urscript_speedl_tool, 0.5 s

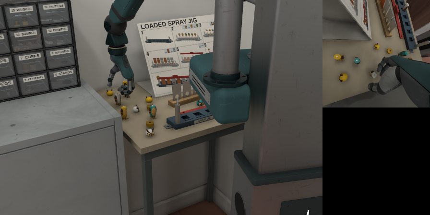R -184 478 1227, -56 80 22, 75 60 -29, 27, tips 15 30 125, 23 72 99, 5 72 105. Base. Camera 551, -1 42 91, 100 2 0

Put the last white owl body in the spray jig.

speedl(in_tool([0.000, 0.027, 0.040, 0.00, 0.00, 0.00]), a=5)
rq_move(183)
set_thumb([0.000, 0.000, 0.000])
set_index([0.000, 0.000, 0.000])
set_middle([0.000, 0.000, 0.000])
set_base([0.000, 0.000, 0.000])
